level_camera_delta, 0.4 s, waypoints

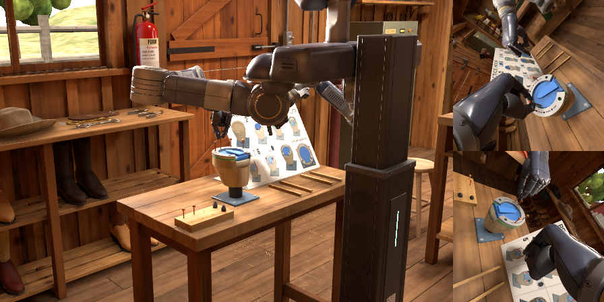R 156 381 1731, -9 99 10, -99 -10 4, 0, tips 21 44 80, 18 48 125, 7 44 74, -10 40 66, -22 39 60. L -22 369 1639, -4 99 15, -74 7 -67, 0, tips 15 -37 124, 16 -55 125, 6 -45 64, -10 -42 58, -22 -42 52. Base. Camera 1394, 0 25 97, 100 1 0

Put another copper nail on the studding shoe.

R500500500t500500500i500500500m500500500r500500500l500500500 L485502493500500500501t501494498i501506498m500500500r500500500l500500500 B500500500
